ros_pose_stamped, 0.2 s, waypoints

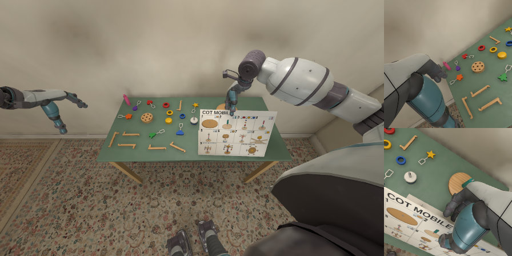R 529 -387 266, -45 20 -87, 79 -35 -49, 41, tips 21 29 153, 34 89 154, 9 90 154. L 660 332 359, 1 0 -100, -92 39 0, 119, tips 22 14 152, 30 -130 154, 6 -130 154. Base. Head -20 54. Camera 145 -25 776, 55 -20 -81, -34 -94 0
right_pose: {position: {x: 0.5288, y: -0.3871, z: 0.2660}, orientation: {x: -0.811, y: -0.527, z: 0.138, w: 0.215}}
right_gripper: {position: 0.0406}
right_thumb: {thumb_x: 0.0212, thumb_y: 0.0286, thumb_z: 0.1529}
right_index: {index_x: 0.0337, index_y: 0.0894, index_z: 0.1539}
right_middle: {middle_x: 0.0090, middle_y: 0.0898, middle_z: 0.1541}
left_pose: {position: {x: 0.6600, y: 0.3325, z: 0.3585}, orientation: {x: -0.553, y: 0.833, z: 0.000, w: 0.003}}
left_gripper: {position: 0.1190}
left_thumb: {thumb_x: 0.0215, thumb_y: 0.0136, thumb_z: 0.1519}
left_index: {index_x: 0.0299, index_y: -0.1296, index_z: 0.1536}
left_middle: {middle_x: 0.0058, middle_y: -0.1302, middle_z: 0.1545}
base: {forward: 0.0000, left: 0.0000, turn_left: 0.000}
head: {pan: -0.347, tilt: 0.944}

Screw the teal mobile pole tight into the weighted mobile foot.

right_pose: {position: {x: 0.5445, y: -0.3931, z: 0.2941}, orientation: {x: -0.811, y: -0.524, z: 0.148, w: 0.213}}
right_gripper: {position: 0.0470}
right_thumb: {thumb_x: 0.0213, thumb_y: 0.0247, thumb_z: 0.1530}
right_index: {index_x: 0.0338, index_y: 0.0916, index_z: 0.1546}
right_middle: {middle_x: 0.0090, middle_y: 0.0919, middle_z: 0.1548}
left_pose: {position: {x: 0.6602, y: 0.3325, z: 0.3584}, orientation: {x: -0.553, y: 0.833, z: 0.000, w: 0.003}}
base: {forward: 0.0001, left: -0.0001, turn_left: 0.000}
